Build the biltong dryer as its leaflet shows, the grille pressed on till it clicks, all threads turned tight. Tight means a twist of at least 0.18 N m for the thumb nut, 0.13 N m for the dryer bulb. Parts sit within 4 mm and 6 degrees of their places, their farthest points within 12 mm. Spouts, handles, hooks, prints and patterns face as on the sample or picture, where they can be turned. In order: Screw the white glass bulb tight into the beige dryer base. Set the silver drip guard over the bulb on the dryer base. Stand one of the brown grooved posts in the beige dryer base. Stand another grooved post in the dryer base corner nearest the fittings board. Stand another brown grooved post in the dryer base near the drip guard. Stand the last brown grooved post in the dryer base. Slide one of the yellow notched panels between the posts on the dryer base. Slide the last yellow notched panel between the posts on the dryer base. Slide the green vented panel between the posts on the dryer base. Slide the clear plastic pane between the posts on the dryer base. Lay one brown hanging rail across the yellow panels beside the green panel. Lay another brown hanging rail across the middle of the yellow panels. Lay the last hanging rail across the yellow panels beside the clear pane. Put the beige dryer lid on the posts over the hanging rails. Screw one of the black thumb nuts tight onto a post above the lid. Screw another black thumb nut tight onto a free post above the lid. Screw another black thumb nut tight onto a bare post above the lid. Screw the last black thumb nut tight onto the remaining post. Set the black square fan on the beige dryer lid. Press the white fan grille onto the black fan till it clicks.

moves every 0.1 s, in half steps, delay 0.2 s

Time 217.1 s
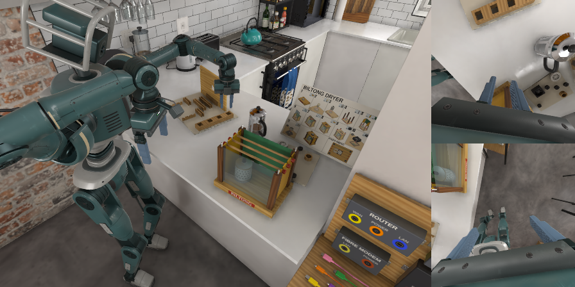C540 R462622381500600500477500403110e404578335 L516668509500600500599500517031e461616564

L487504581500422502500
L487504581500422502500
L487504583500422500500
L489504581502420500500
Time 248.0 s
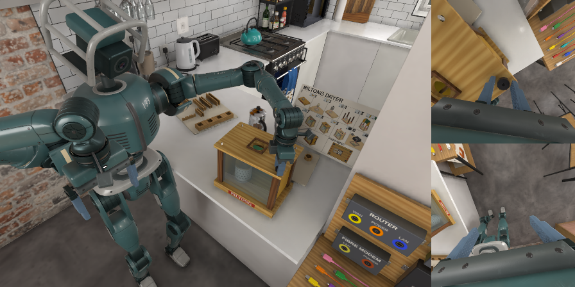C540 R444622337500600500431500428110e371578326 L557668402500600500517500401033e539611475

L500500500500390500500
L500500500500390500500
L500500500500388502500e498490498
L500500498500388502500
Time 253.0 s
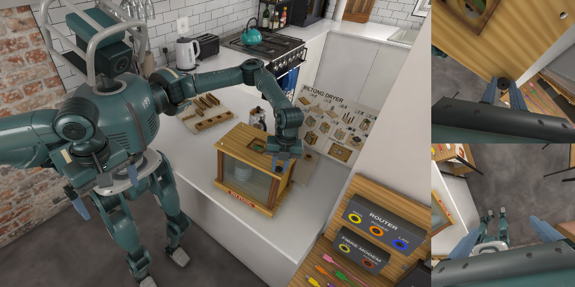C540 R444622337500600500431500428110e371578326 L557667402500600500592500460025e539610475

L502500500500614498500
L502500500498612500500e500500502
L500500500498612500500
L500500500500612498500
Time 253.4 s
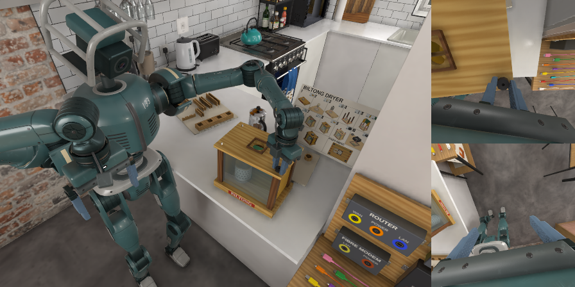C540 R444622337500600500431500428110e371578326 L557668402500600500543500410025e539611475

L500500500500614498500
L500500500500614500500
L500500500500612500500
L500502500500612500500e500498500
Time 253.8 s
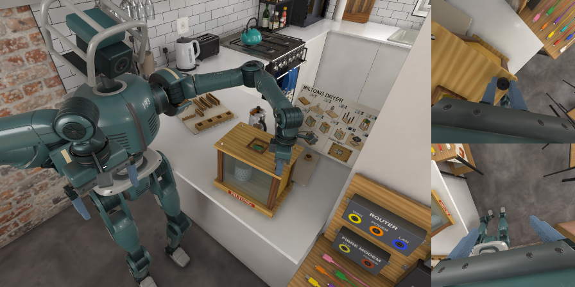C540 R444622337500600500431500428110e371578326 L557668402500600500454500411025e539613475

L500502500500606500500
L500500500500568500500
L500500500500526500500
hold
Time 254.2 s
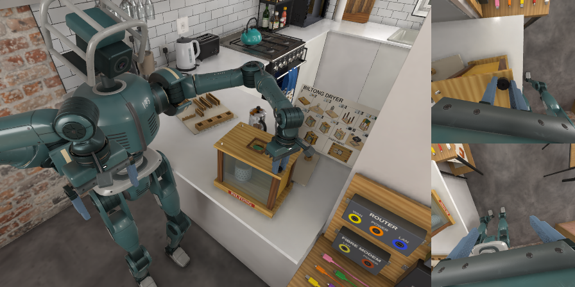C540 R444622337500600500431500428110e371578326 L557668402500600500408499460025e539613475

hold
L500500500500500500510
L500500500500500500508
hold
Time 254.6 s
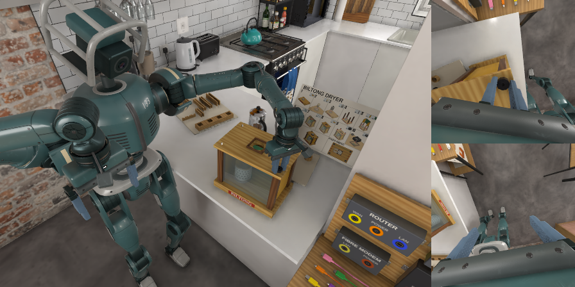C540 R444622337500600500431500428110e371578326 L557668402500600500407499462025e539613475

hold
L500500500500492500500
L500500500500454500500
L500500500500414500500
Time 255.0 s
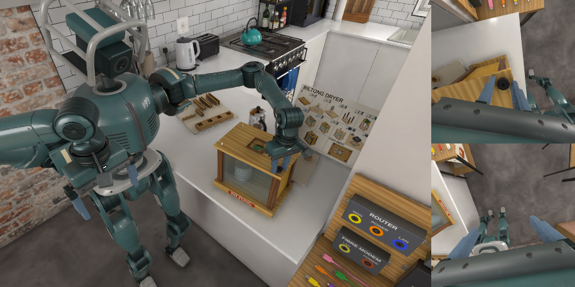C540 R444622337500600500431500428110e371578326 L557668402500600500408499460033e539613475

L500500500500394500500
L500500500500388500500
L500500500500388500500e498490500
L500500500500388500500
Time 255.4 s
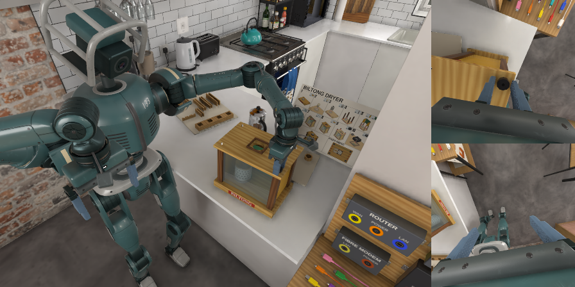C540 R444622337500600500431500428110e371578326 L557668402500600499455500411033e539613475

L500500500500388502500
L500500500500388502500
L500500500500388500500
L500500500500388500500e498488498
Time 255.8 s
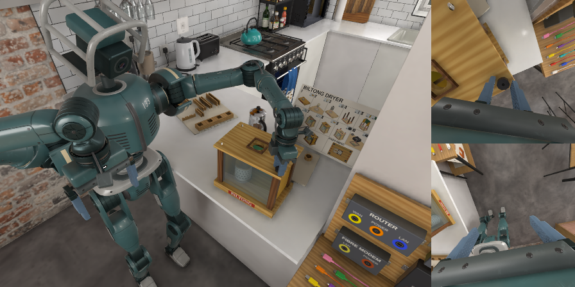C540 R444622337500600500431500428110e371578326 L557668402500600499533499406033e539612475

L500500500500388500500
L500500500500388502500
L500500498500388502500
L500500498500388500500
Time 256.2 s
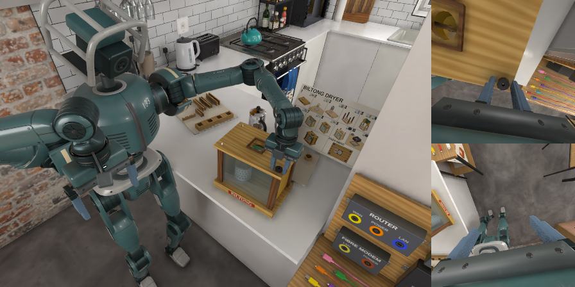C540 R444622337500600500431500428110e371578326 L557668402500600500591500459033e539610475

L500500500500388500500e498490500
L500500500500388500500
L500500500500388500500
L500500500500388500500
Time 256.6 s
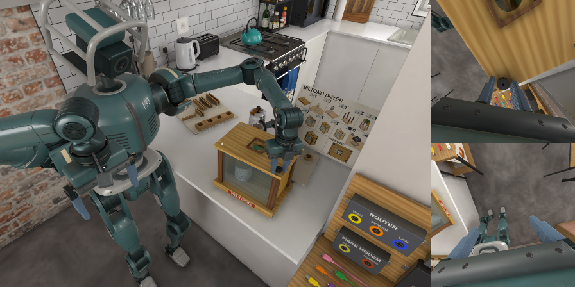C540 R444622337500600500431500428110e371578326 L557668402500600499593500538033e539609475

L500500500500388502500e498490498
L500500500500388502500
L502500500500388500500
L500500502502388500500
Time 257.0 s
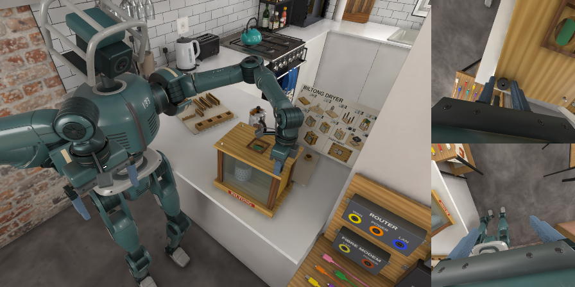C540 R444622337500600500431500428110e371577326 L558668402500600499537501593033e538607475

L500500500500388500500e496486497
L500500500500388502500
L500498500500388502500
L500500500500388502500
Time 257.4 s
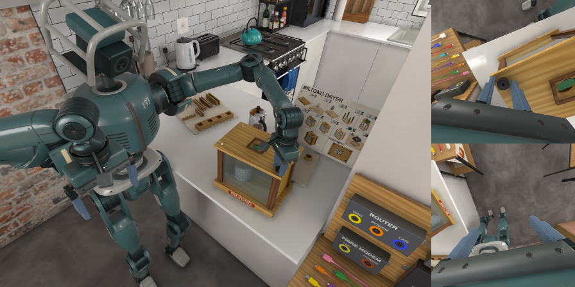C540 R444622337500600500431500428110e371578326 L558668402500600499458501591033e538605475

L500500500500388500500
L500500500502396500500
L500500500502434500500
L500500500500474500500
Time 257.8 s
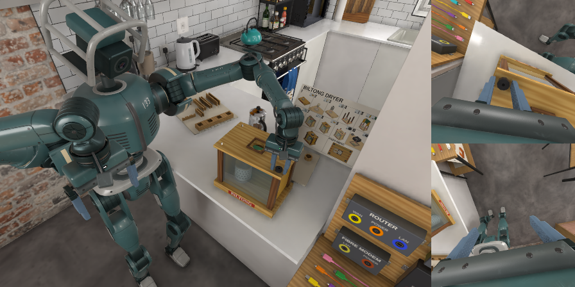C540 R444622337500600500431500428110e371578326 L558668402500600499406500534033e537604474

hold
L500500500500500500496
L500500500
L500500500500500500496
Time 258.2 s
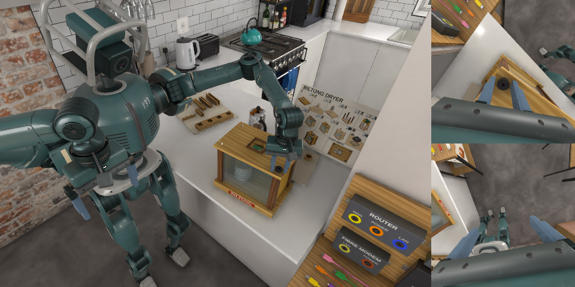C540 R444622337500600500431500428110e371578326 L558668402500600500403500523029e537604474

hold
L500500500500500500496
hold
L500500500500508500496
L500500500500546500500e500500500
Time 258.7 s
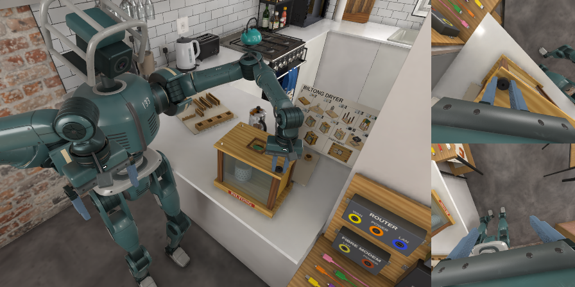C540 R444622337500600500431500428110e371578326 L557668402500600500403500523025e537604474

L500500500500586500500
L500500500500606500500
L500500500500610500500
L500500500500612500500e500502502
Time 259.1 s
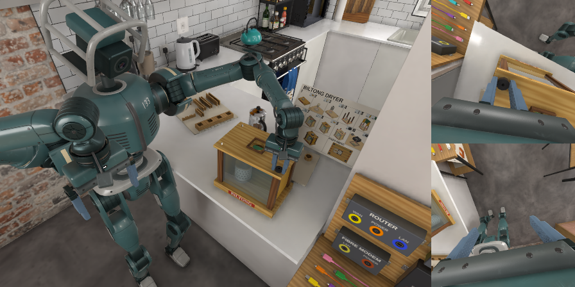C540 R444622337500600500431500428110e371578326 L557668402500600500426500568025e538605474

L500500500500612498500
L500500500500612498500
L500500500500612500500
L502500500500614500500
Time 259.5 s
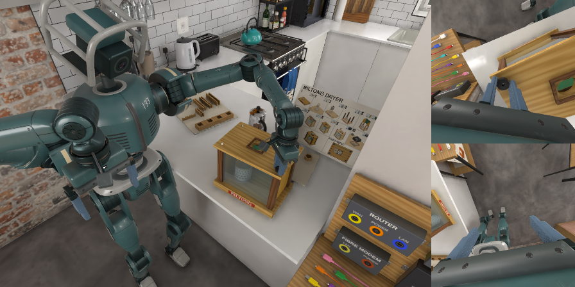C540 R444622337500600500431500428110e371578326 L557668402500600500498500600025e538606474

L500500500498612500500
L500500500498612498500e502504502
L500500500500612498500
L500500500500612500500
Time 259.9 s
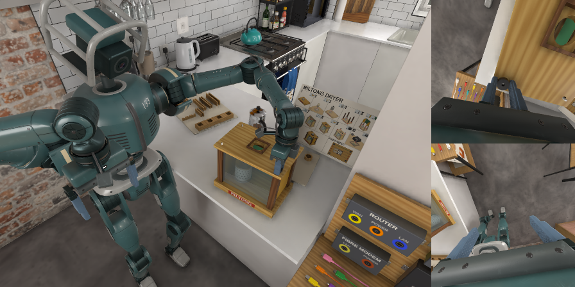C540 R445622337500600500431500428110e371578326 L557668402500600499571501570025e538608475

L500500500500604500500
L500500500500568498500
hold
L500500500500504500500
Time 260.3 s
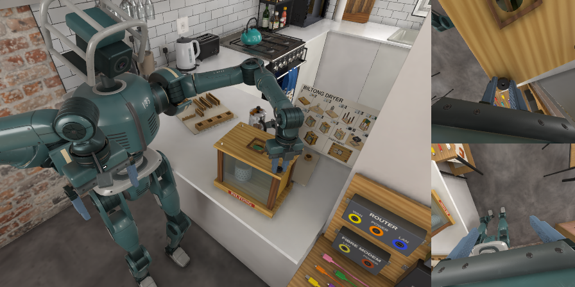C540 R444622337500600500431500428110e371577326 L557668402500600499600500510025e539610475

hold
hold
L500500500500544500500e498494500
L500500500500590498500
L500500500500610498500
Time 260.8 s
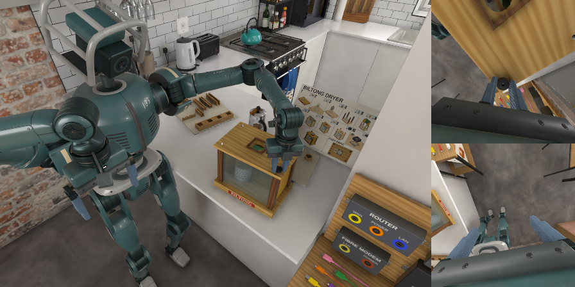C540 R444622337500600500431500428110e371578326 L557668402500600499600500505025e539609475

L500500500500612500500
L502500500500612500500
L502500500498612498500
L500500500498610498500e499498504
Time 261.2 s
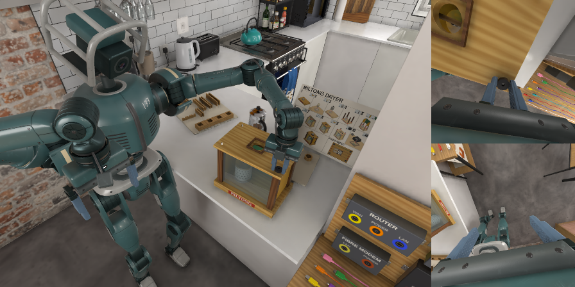C540 R444622337500600500431500428110e371578326 L557668402500600500574500433025e539611475

L500500500500612498500
L500500500500612500500
L500500500500612500500
L500500500500612500500
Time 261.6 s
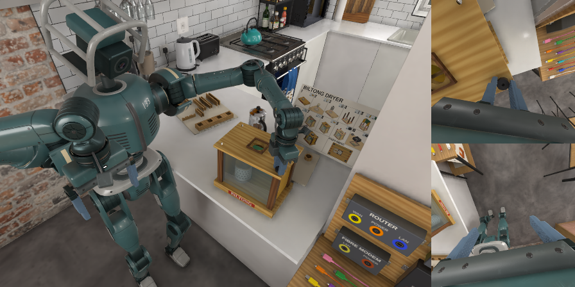C540 R444622337500600500431500428110e371578326 L557668402500600500503500400025e539612475

L500500500500612500500
L500500500500612498500e500500500
L502500500500604498500
L502500500500568500500
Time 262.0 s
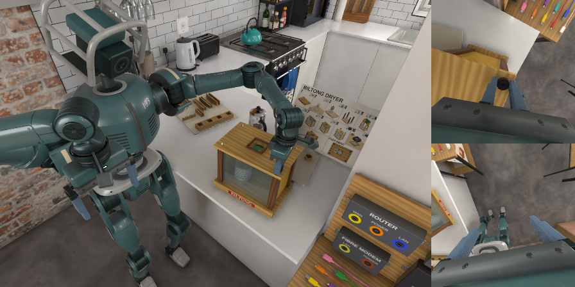C540 R444622337500600500431500428110e371578326 L557668402500600499430499428025e539613475

hold
hold
hold
L500500502500500498510
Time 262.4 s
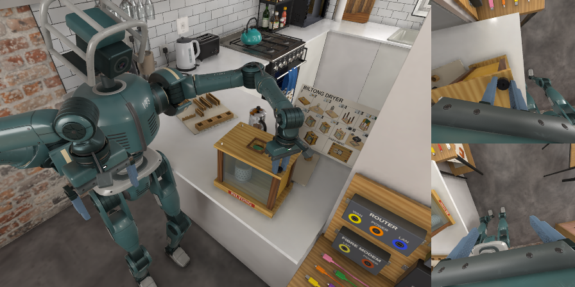C540 R444622337500600500431500428110e371578326 L558668402499600499408499461025e539613475

L500500502500500498508
hold
hold
L500500498500476500500
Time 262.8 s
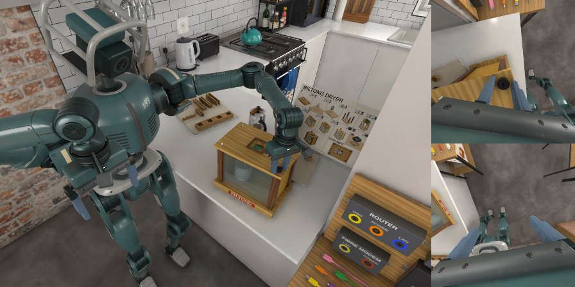C540 R444622337500600500431500428110e371578326 L558668402500600499408500461033e539613476

L500500498500434502500
L498500500500400502500
L498500500500388500500e498488500
L500500500500388500500
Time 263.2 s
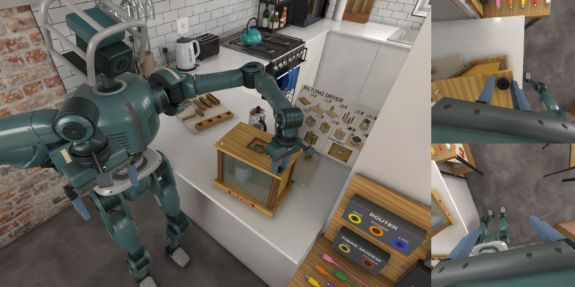C540 R444622337500600500431500428110e371578326 L558668402500600499424499435033e539613475

L500500500500388500500
L500500500500388502500
L500500500500388502500
L500500500500388500500
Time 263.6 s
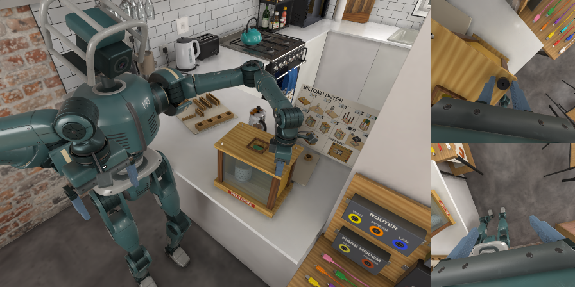C540 R444622337500600500431500428110e371578326 L557668402500600500494500400033e539612475

L500500500500388500500e498490498
L500500498500388500500
L500500500500388500500
L500500500500388500500
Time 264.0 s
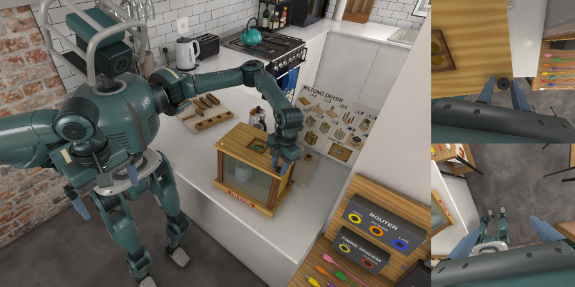C540 R444622337500600500431500428110e371578326 L557668402500600499568500427033e539611475

L502500500500388502500e498490500
L500500500500388502500
L500500500500388500500
L500500500500390500500
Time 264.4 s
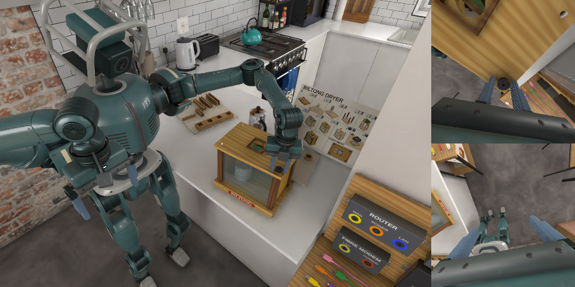C540 R444622337500600500431500428110e371578326 L558668402500600499600500499033e539609475

L500500500500388500500
L500500500500388500500e498490498
L500500500500388502500
L500500500500388502500
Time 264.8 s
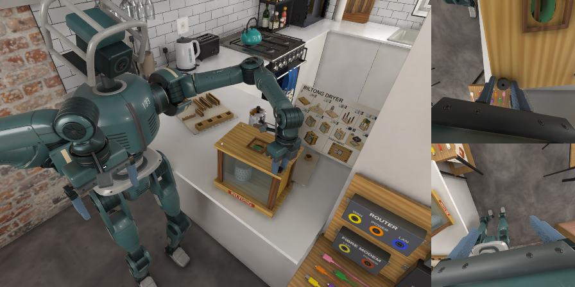C540 R444622337500600500431500428110e371578326 L557668402500600499570500571033e538608475

L500500500500388500500
L500500500502388500500e496486497
L500500500502388500500
L500498500500388500500
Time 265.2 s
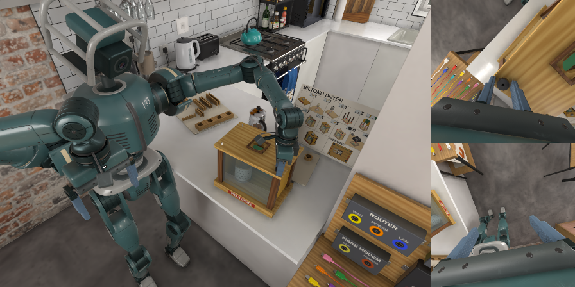C540 R444622337500600500431500428110e371578326 L558668402500600499497501600033e538606475

L500500500500388500500
L500500502500388502500
L500500500500388502500e496488497
L500500500500410500500
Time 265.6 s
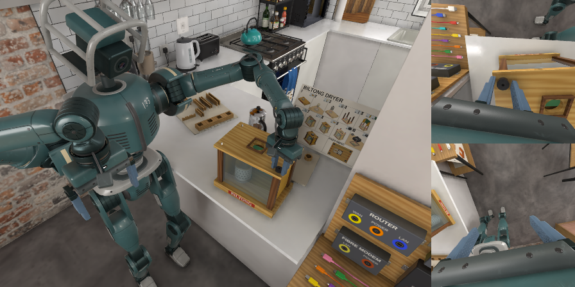C540 R444622337500600500431500428110e371578326 L557668402500600500426500567033e538605474

L500500500500454500500
hold
hold
L500500500500500500496
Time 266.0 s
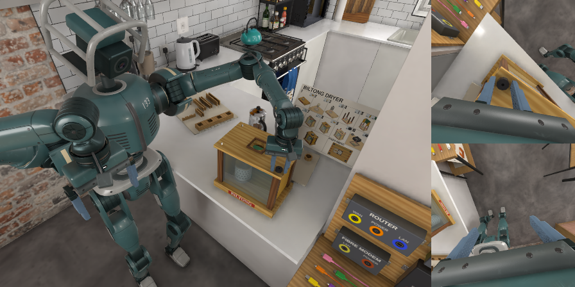C540 R444622337500600500431500428110e371578326 L557668402500600499403500523033e537603474

hold
hold
L500500500500502500496
hold
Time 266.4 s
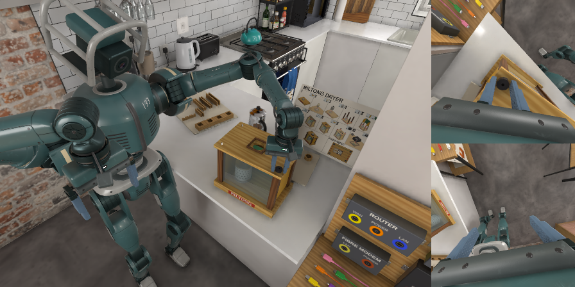C540 R444622337500600500431500428110e371578326 L557668402500600499403500522029e537603474

L500500500500500500496
hold
L500500500500500500496
L500500500500524500500
L500500500500566500500
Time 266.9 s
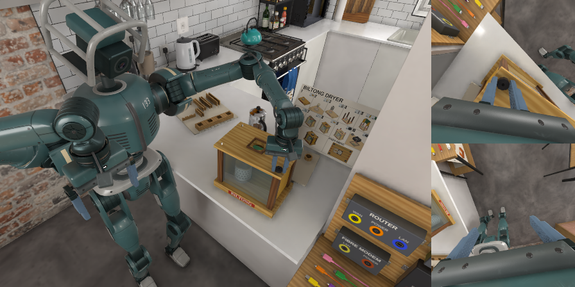C540 R444622337500600500431500428110e371578326 L557668402500600499403500523025e537603474

L500500500500598500500
L500500500500610498500
L500500500500612498500e502506500
L500500500500612498500
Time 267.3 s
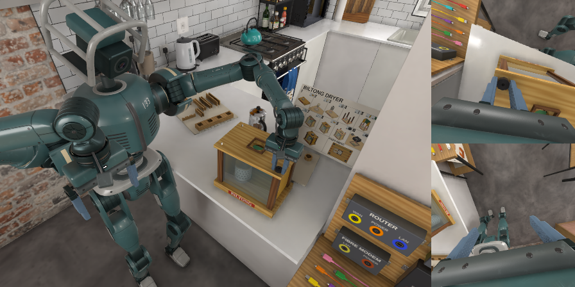C540 R444622337500600500431500428110e371578326 L557668402500600500433500574025e538605475

L502500500500612500500
L502500500500614500500
L502500500500614500500e500502500
L500500500498612498500
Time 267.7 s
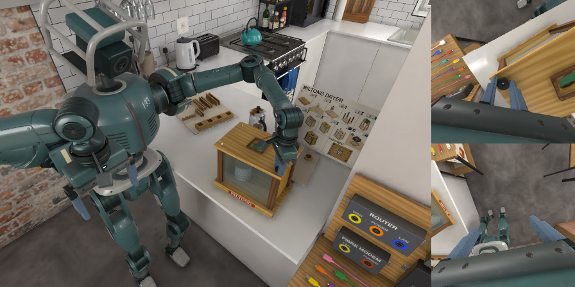C540 R444622337500600500431500428110e371578326 L557668402500600500507500600025e538607475

L500500500498612498500
L500500500500614500506
L500500502500614500500
L500500502500612500500e502506502
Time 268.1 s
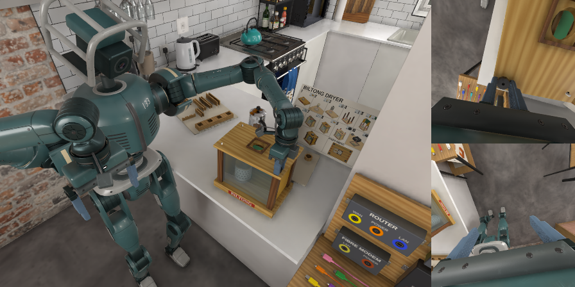C540 R444622337500600500431500428110e371578326 L557668401500600500577500564026e538608475

L500500502500590500506
L502500500500546500506
L502502502500514500500
hold
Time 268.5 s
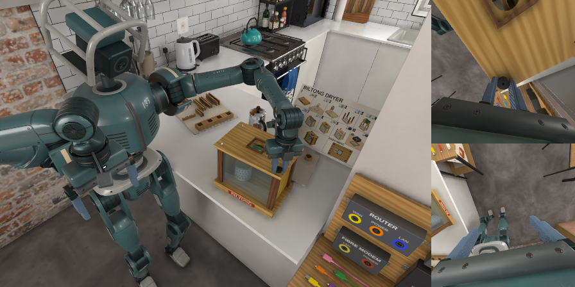C540 R444622337500600500431500428110e371577326 L557668401500600500600500510025e539610475

hold
hold
L502502502500500500506
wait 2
L502502502500534500492
L502502502500564498500
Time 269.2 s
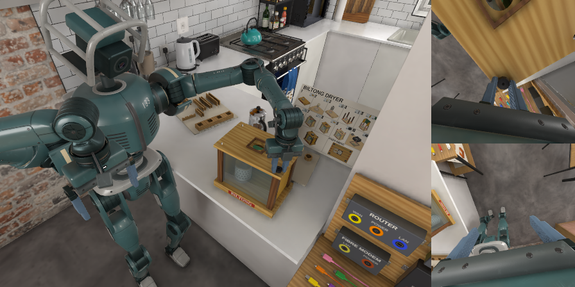C540 R444622337500600500431500428110e371577326 L557668401500600499600500508025e539610475

L502502502500552498500
hold
L502500500500506500500
hold
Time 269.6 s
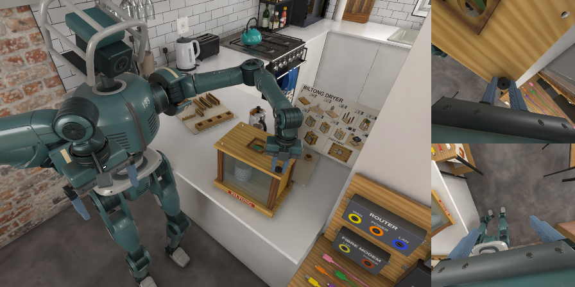C540 R444622337500600500431500428110e371577326 L557668402500600499598500478025e539610475

hold
L502500500500536500500
L502500500500566500500e500500498
L502500500500554500500
hold
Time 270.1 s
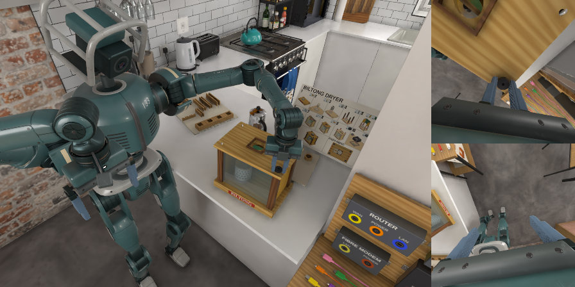C540 R444622337500600500431500428110e371577326 L557668402500600499593500463026e539611475

hold
hold
L502500500500526498500
L502500500500548498500
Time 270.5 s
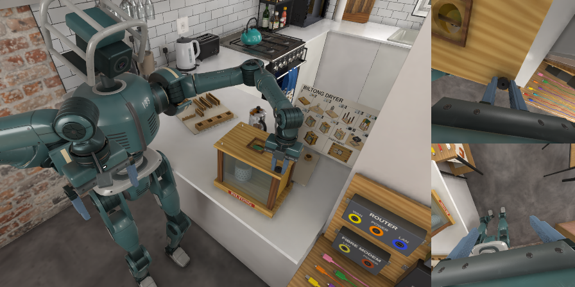C540 R444622337500600500431500428110e371577326 L557668402499600499586500449025e539611475

L502500500500538500500
hold
hold
hold
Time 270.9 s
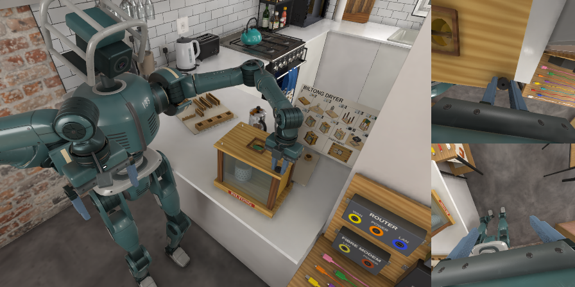C540 R444622337500600500431500428110e371577326 L557668402500600500573500432024e539611475

L502502500500502500515
hold
hold
hold
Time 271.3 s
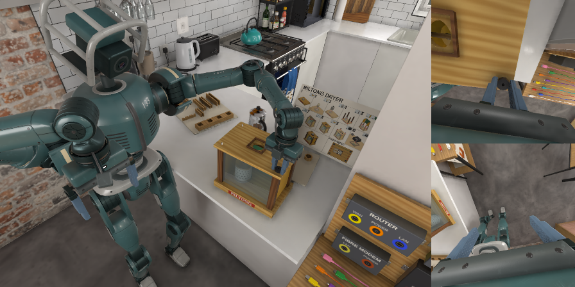C540 R444622337500600500431500428110e371577326 L557668402500600500572500431033e539611475

hold
hold
L492472501
L479448504
L445452514e491474525
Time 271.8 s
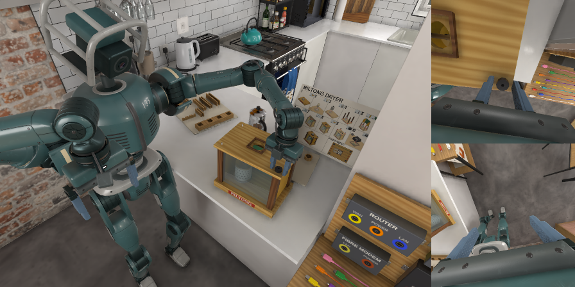C540 R444622337500600500431500428110e371577326 L557668402500600500572500430039e539611475

L410476526
L393490531
L393492531
L404492527
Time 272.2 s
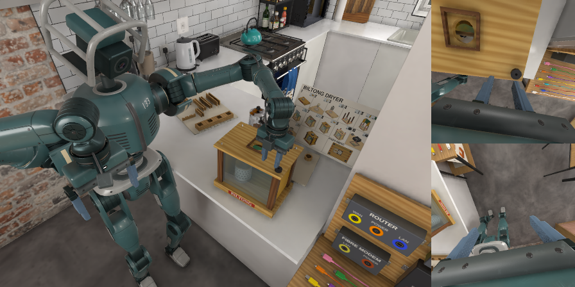C540 R444622337500600500431500428110e371578326 L544660405500600500572500430039e537607482

L418494524
L451496513
hold
L498500500
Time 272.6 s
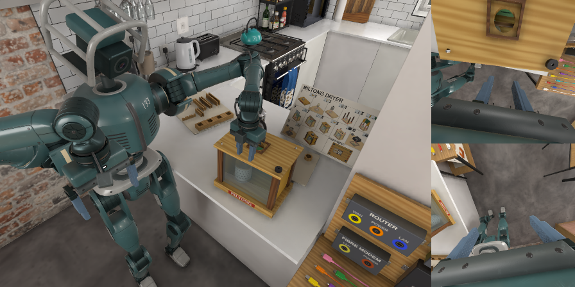C540 R444622337500600500431500428110e371578326 L525658411500600499572499430039e536607486

hold
hold
hold
hold
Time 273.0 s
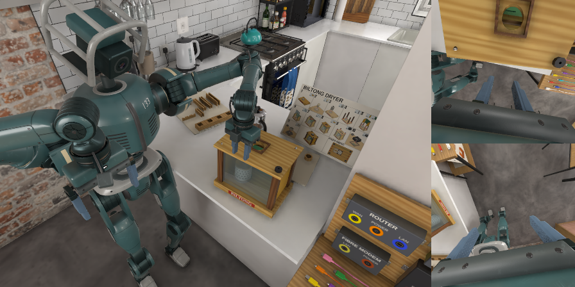C540 R444622337500600500431500428110e371578326 L524658411500600500572500430039e536607486

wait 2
B503499503
B513497509
L500502498 B526494519
B540492529
B551490538
